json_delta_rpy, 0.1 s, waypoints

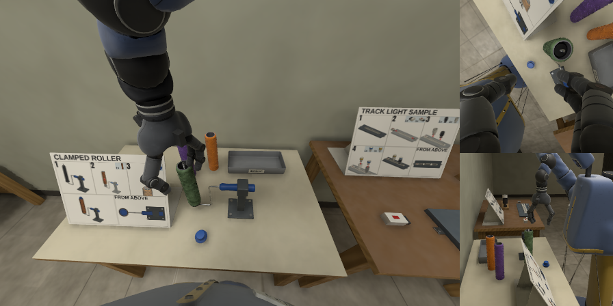R 363 179 1069, 0 0 -100, 91 -41 -1, 75, tips 0 -50 177, 15 48 178, -15 48 178. Camera 135 10 1387, 71 11 -69, 16 -99 0

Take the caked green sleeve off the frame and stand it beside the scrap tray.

{"arm": {"position": {"x": 20.9, "y": 10.0, "z": 1.2}, "rotation": {"roll": -0.3, "pitch": 0.2, "yaw": 0.0}, "thumb": {"thumb_x": 0.0, "thumb_y": 0.3, "thumb_z": 0.1}, "index": {"index_x": 0.0, "index_y": 0.4, "index_z": 0.0}, "middle": {"middle_x": 0.0, "middle_y": 0.4, "middle_z": 0.0}}}
